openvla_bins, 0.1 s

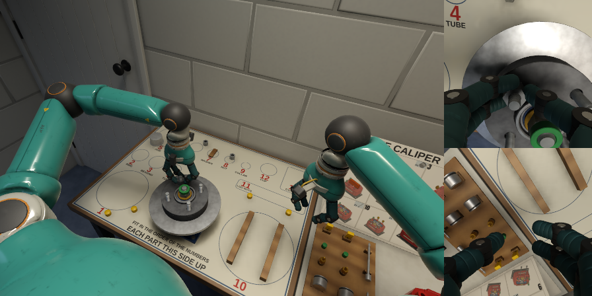R 210 152 589, -5 74 67, -53 -59 61, 28, tips 0 -23 145, 12 22 146, -12 22 146. L -123 95 758, -5 73 68, 92 29 -25, 8, tips 0 13 144, 12 -7 143, -12 -17 146. Base. Camera 710, 5 -74 -67

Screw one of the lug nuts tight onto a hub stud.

128 128 128 128 128 128 57 128 128 128 128 128 128 128 128 128 128 128 127 128 128 128 0 128 133 131 128 126 129 128 123 130 128 128 128
